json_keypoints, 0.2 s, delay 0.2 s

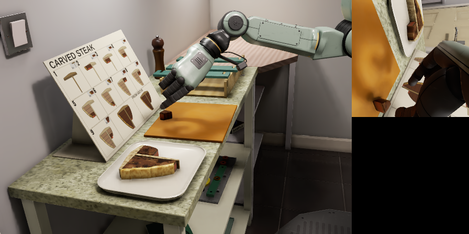R 533 228 78, 71 -5 -71, 3 100 -4, 29, tips 19 23 149, 20 89 150, 8 53 89, -13 49 79. Camera 156 1116 437, 35 -85 -39, -93 -35 -7
{"arm": {"points": [447.7, 233.8, 162.5, 531.9, 203.6, 79.0, 533.2, 252.1, 76.8], "thumb": [19.5, 23.1, 148.7], "index": [19.6, 89.1, 150.2], "middle": [8.1, 52.5, 89.3], "ring": [-13.3, 48.6, 79.5]}}

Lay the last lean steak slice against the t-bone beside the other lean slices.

{"arm": {"points": [459.5, 229.6, 141.6, 538.7, 190.0, 57.1, 547.6, 237.6, 57.1], "thumb": [19.5, 23.3, 148.7], "index": [19.6, 88.9, 150.1], "middle": [8.1, 52.6, 89.0]}}
